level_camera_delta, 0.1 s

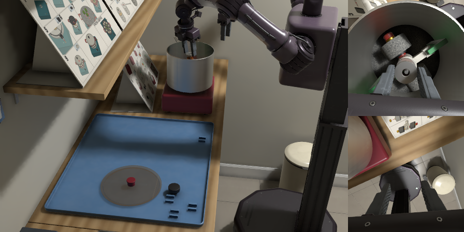R 245 723 1891, 0 100 0, 47 0 88, 52. L 75 746 1752, 15 98 15, 69 0 -72, 38. Base. Camera 1008, 0 52 85, 100 -1 0

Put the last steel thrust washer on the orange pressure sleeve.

R500500500500500500500 L501508500500500500491 B500500500
